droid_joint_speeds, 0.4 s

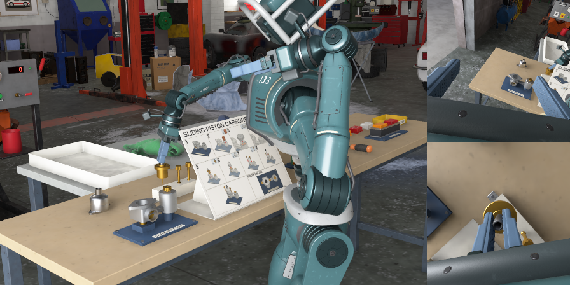R joints 105 77 -121 118 -103 59 29, 428 -334 145, 29 8 -95, 27 -96 0, 13. L joints 10 67 92 143 -50 99 28, 188 294 512, 84 -46 -29, -49 -87 -6, 110. Torso joints 486. Base. Camera 308 1535 659, -3 -97 -24, -100 4 -2

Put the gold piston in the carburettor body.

[0.13, -0.41, 0.28, -0.10, 0.29, 0.30, 0.22, 1.00, 0.00, 0.00, 0.00, 0.00, 0.00, 0.00, 0.00, 0.00, 0.000, 0.000, 0.000, 0.000]
